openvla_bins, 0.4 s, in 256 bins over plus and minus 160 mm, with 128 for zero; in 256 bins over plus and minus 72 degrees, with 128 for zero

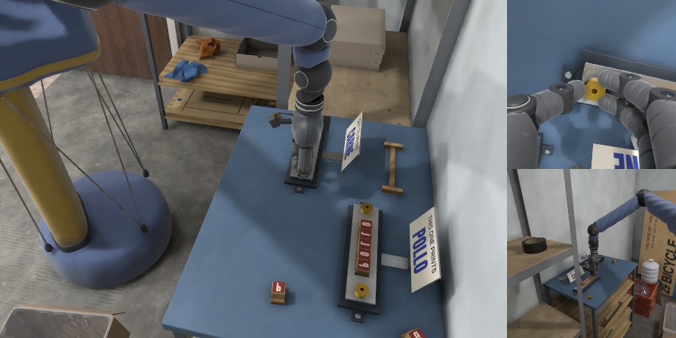R 120 -5 1020, 0 71 70, 8 -70 71, 13, tips 0 -18 175, 15 16 176, -15 18 177. Base. Camera 761, -1 -71 -70

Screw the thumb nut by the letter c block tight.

127 127 129 128 181 181 0 128 128 128 128 128 128 128 128 128 128 128 128
